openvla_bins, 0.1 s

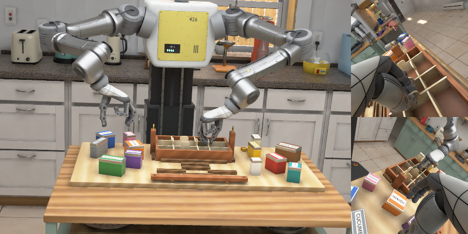R -209 17 1946, -5 96 28, 94 -5 34, 68, tips 12 9 134, 26 93 136, 7 93 136, -11 43 71. L 122 87 2070, -13 95 30, 99 12 7, 0, tips 17 -42 134, 25 -57 135, 7 -57 135, -11 -46 60. Base. Camera 715, 5 -96 -27

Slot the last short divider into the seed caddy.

129 129 129 128 128 128 167 128 128 128 128 128 128 128 128 128 128 128 128 128 128 128 128 128 128 0 129 133 130 129 125 129 128 126 129 128 128 128 128 128 128
